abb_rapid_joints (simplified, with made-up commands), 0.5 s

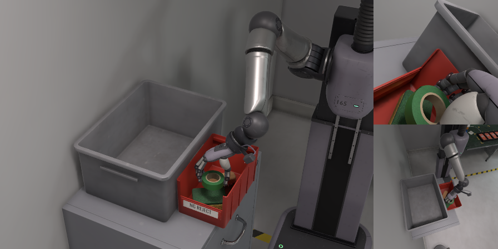R joints 140 21 14 94 101 58 -53, 563 -282 104, 17 3 -99, 21 -98 1, 54, tips 13 7 105, 18 74 105, 3 74 105, -11 69 102. Torso joints 758. Camera 1604 89 1105, -74 -32 -59, -40 92 0
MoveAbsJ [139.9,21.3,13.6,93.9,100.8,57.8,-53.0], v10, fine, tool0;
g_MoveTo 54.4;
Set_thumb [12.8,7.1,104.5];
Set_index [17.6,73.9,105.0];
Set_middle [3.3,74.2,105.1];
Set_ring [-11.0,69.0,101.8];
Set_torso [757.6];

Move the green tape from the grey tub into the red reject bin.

MoveAbsJ [134.1,19.7,11.5,94.0,97.7,52.4,-46.7], v100, fine, tool0;
g_MoveTo 39.7;
Set_thumb [13.0,24.1,102.8];
Set_index [17.1,63.2,104.5];
Set_middle [3.4,67.5,104.4];
Set_ring [-10.9,68.3,101.7];
